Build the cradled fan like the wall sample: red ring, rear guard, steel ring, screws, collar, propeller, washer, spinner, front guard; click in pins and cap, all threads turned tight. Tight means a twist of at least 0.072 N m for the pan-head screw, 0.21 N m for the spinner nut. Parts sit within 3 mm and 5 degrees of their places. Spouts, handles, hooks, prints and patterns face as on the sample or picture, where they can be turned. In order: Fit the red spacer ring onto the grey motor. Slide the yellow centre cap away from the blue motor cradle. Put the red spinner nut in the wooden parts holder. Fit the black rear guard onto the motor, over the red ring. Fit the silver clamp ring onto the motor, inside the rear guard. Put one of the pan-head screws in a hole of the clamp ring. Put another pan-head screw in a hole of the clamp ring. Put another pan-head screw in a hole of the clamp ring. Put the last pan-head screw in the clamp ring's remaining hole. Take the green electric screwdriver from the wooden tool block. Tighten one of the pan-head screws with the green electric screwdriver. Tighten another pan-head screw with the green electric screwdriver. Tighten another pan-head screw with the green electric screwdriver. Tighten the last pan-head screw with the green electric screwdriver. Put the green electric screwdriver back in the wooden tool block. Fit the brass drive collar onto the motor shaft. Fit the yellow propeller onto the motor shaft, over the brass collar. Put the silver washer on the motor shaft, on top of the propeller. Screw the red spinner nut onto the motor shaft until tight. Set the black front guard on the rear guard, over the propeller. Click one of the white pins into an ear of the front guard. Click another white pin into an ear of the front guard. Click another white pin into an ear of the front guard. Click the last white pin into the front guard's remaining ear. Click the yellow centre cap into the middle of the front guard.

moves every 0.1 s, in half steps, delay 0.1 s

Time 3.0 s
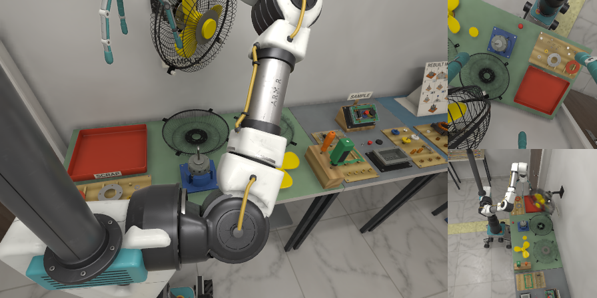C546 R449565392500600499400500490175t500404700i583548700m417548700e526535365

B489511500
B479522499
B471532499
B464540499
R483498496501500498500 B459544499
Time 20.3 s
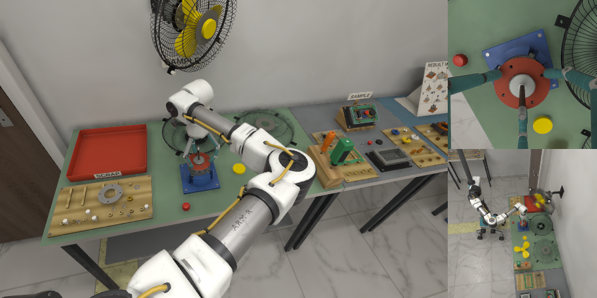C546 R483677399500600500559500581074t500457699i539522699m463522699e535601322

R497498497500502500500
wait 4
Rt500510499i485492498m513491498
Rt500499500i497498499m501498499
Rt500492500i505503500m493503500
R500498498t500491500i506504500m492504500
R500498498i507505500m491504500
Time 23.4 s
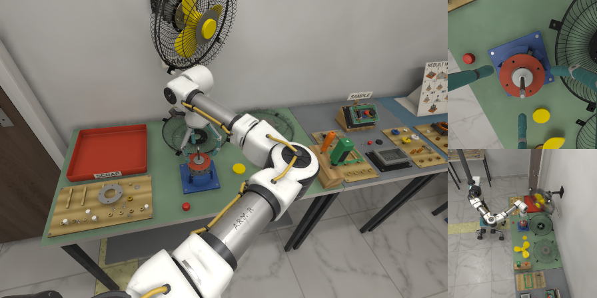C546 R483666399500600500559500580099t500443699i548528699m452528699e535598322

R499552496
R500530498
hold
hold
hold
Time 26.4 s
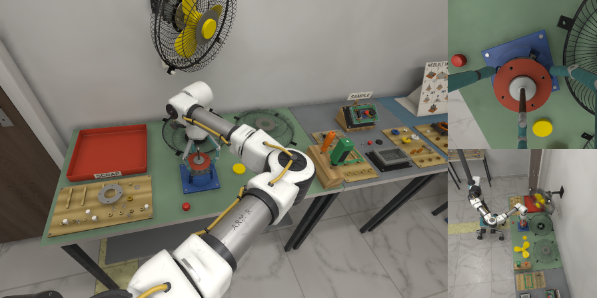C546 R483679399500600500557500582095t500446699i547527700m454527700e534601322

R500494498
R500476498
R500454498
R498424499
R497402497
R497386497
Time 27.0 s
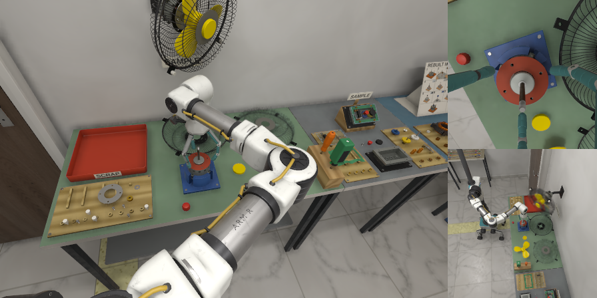C546 R483672399500600500557500582097t500445699i548527700m453527700e535600322

R497386497e493454506
R499414496
R500448498
hold
R498492499
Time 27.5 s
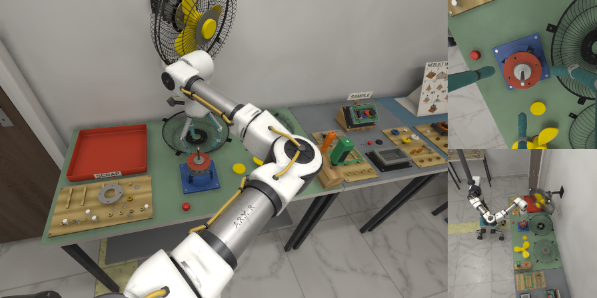C546 R483655398500600500557500582097t500445699i548527700m453527700e534592322

hold
hold
R497522497t500503500i497498500m503498500
R498548499t500508500i490494500m510494500
R500576498t500503500i496498500m504498500
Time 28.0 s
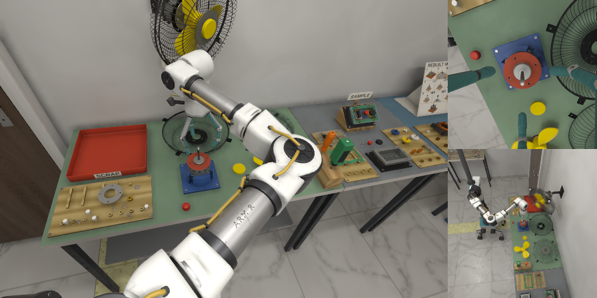C546 R483656399500600500557500582092t500447699i546526700m455526700e534592322

R500590498t500497500i503502500m497502500
R499592496
R497584497i503502500
R497568497
R497552497
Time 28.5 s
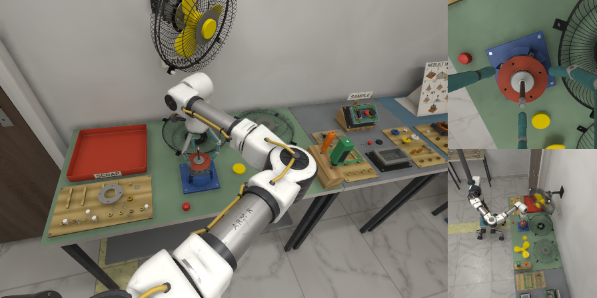C546 R483673399500600500557500582093t500447699i546527700m454527700e534599322

hold
R500514498
hold
hold
hold
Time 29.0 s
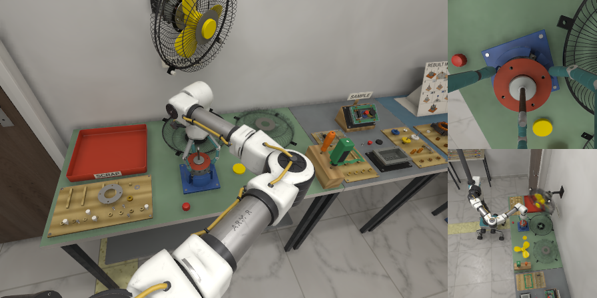C546 R483679399500600500557500582093t500447699i546527700m454527700e534602322

hold
Rt500505500i496498500m504498500
Ri494497500m506497500
Rt500502500i499499500m501499500
Rt500502500i498498500m502498500
Rt500505500i494496500m505497500
hold
Ri494497499m506497499
R497496497500504500500e502494500
R498496499500506500500
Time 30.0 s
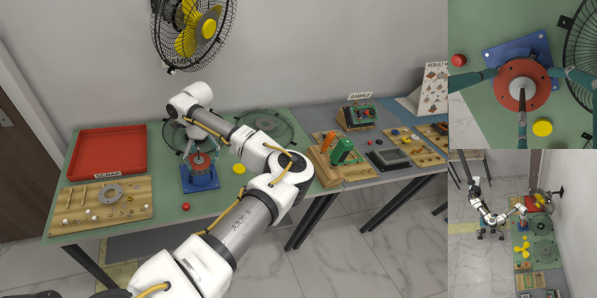C546 R483679399500600500557500582086t500451699i543525700m457525700e534602322

hold
hold
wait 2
Rt500502500i497498500m503498500
Rt500501500i500500501m500500501
Rt500499500i501501500m499501500
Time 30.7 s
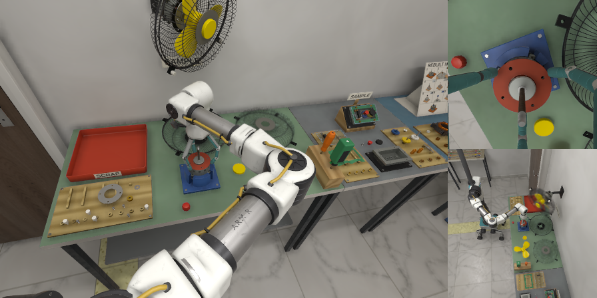C546 R483678399500600500559500581086t500450699i543525699m457525699e534601322

Rt500498500i501501500m499501500
Rt500497500i502501499m498501499
Rt500497500i502501500m498501500
Rm498501500
hold
R497488497
R497468497
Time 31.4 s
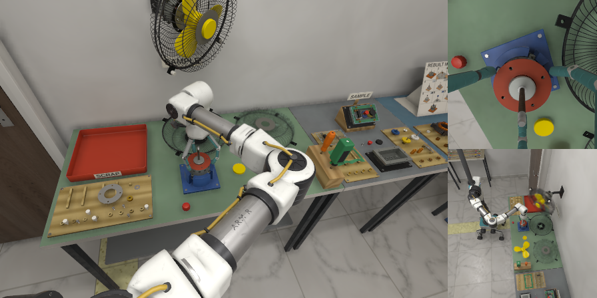C546 R483678399500600500559500581094t500446699i547527700m454527700e534601322

R497440497
R500412498
R500392498
R498380499
R497396497e493458506
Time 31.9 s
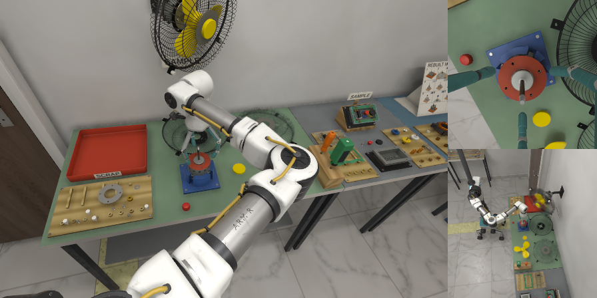C546 R483667399500600500559500581094t500446699i547527700m454527699e535597322

R497432497
hold
hold
hold
hold
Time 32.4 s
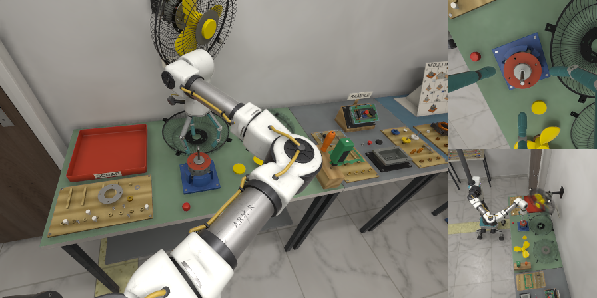C546 R483654399500600500559500581094t500446699i547527700m454527699e534592322

R517514502500490498500t500503500i498498500m502498500
R539532507500478498500t500508500i493496500m507495500
R563554513500466500500t500512500i490494500m510494500
R577564517500458500500t500504500i496498500m503498500
R583570518502454500500t500505499i493496499m507496499
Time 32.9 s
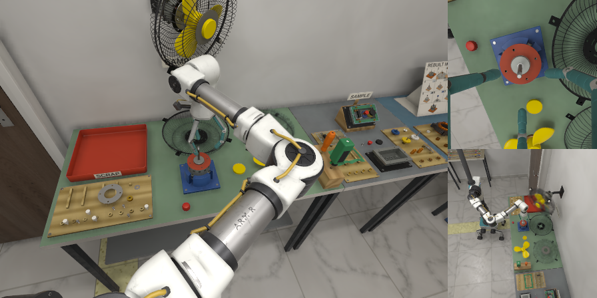C546 R489660400500600500549500587075t500457700i539522700m462522700e535594321

R586574519502452500500t500502500i498499500m502499500
R586574519502450500500t500503500i497498500m503498500
R587574519502450500500t500509499i489494499m511494499
R586574519500450500500t500502500i497498500m503498500e506524490
R586574519500452500500i502501500m498501500e501524496
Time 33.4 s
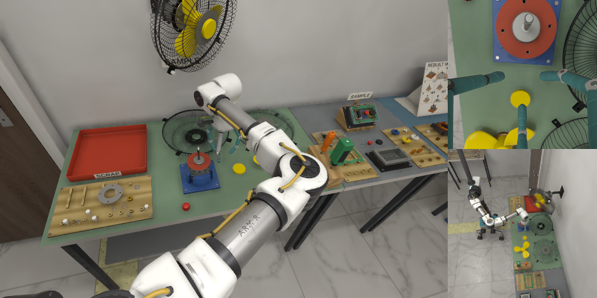C546 R506675405500600500518500598056t500464699i529517699m471517699e539600318

R583572518502454500500t500496501e499522502
R579566517501456498500
R568556514501462498500
R552542511502470500500
R533526506502480500500
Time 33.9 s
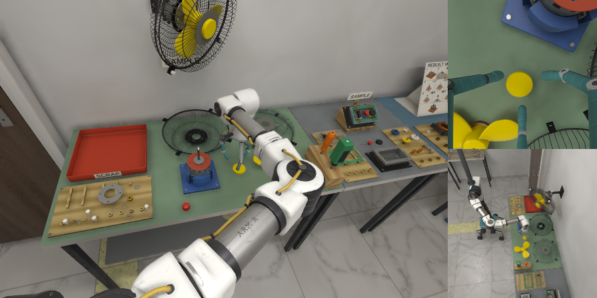C546 R521688408500600500491500600065t500461700i534520699m466519699e539604317

hold
R504502499
hold
hold
R497520497
R500544498
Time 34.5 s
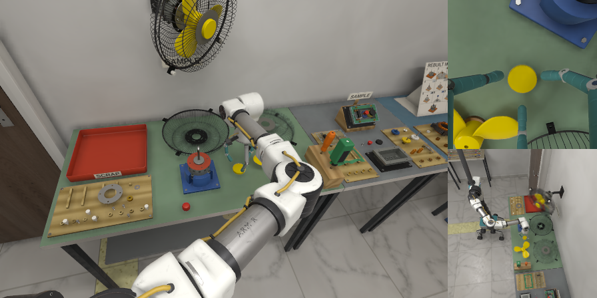C546 R525692409500600501482499598065t500461700i534520699m466519699e539605318

R500556498
R500552498
R498534499
hold
hold
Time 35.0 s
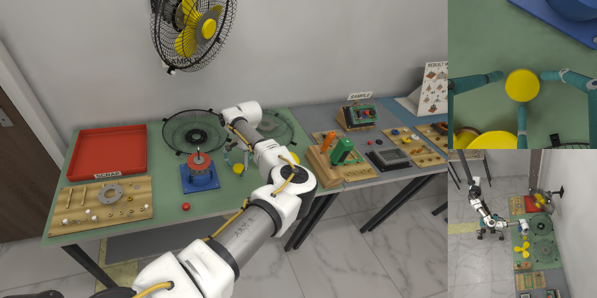C546 R525700409500600500482500598065t500461700i534520699m466519699e537609318

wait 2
R499496496
hold
Rt500505500i496498501m504498501
hold
Rt500505500i496497500m504498500
Rt500505500i495497500m505497500
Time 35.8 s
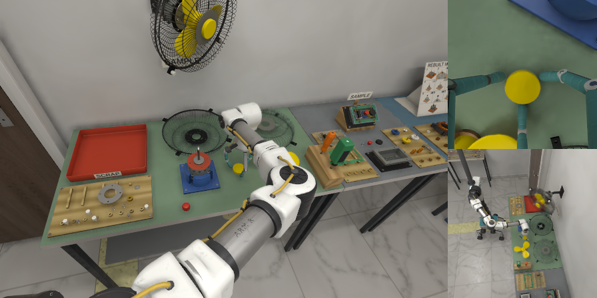C546 R525702409500600501482499598058t500465700i531518700m469518700e537610318

Rt500505500i495497500m505497500
Rt500501500i499499500m501500500
Rt500506499i493496498m507496498
Rt500511497i486492496m514492496
Rt500515496i481489495m518489495
Ri482489495
R498490500t500513497
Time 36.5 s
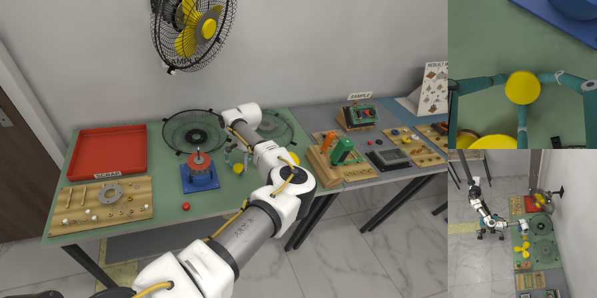C546 R525702409500600501482499598050t500469699i528517700m473516699e537610318

R502480508
R506476523i482488495m518490495
R515480544
R519490559
R521496567
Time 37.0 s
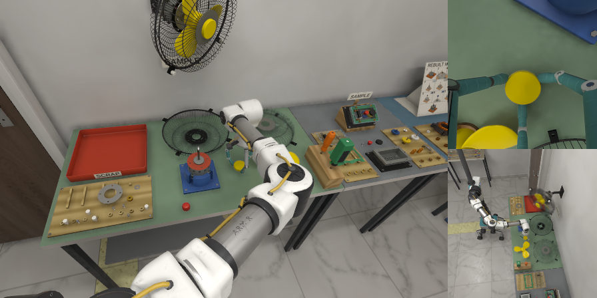C546 R526699411500600501482499598050t500470699i528517700m473516699e535609321

R519504557
R512512540
R507514521
hold
hold
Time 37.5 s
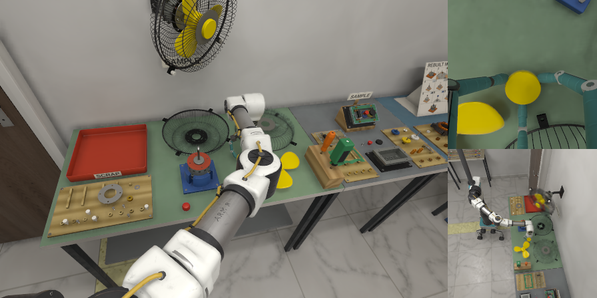C546 R530701423499600500482500598050t500470699i528517700m473516699e521611331

hold
hold
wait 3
R498494492
hold
hold
